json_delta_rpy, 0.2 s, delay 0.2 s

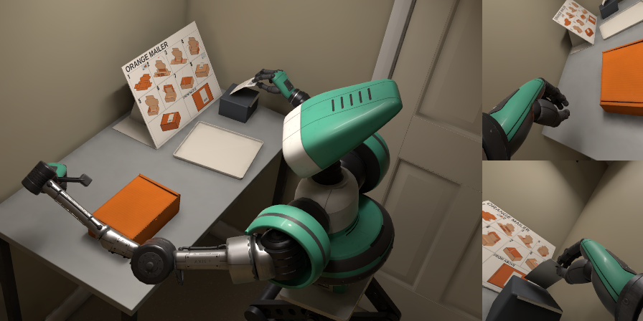R 559 -590 948, 93 0 -36, 36 0 93, 0, tips 15 43 124, 24 53 125, 6 53 125, -10 42 56, -22 42 51. L 684 271 969, 8 -13 -99, -55 82 -15, 5, tips 15 -37 124, 21 -57 126, 4 -57 126, -12 -57 122, -28 -60 109. Base. Camera -230 1159 2158, 32 -70 -64, -86 -50 12

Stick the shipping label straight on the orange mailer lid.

{"right": {"position": {"x": 5.1, "y": -0.1, "z": 23.1}}, "left": {"grip": 0.06}}
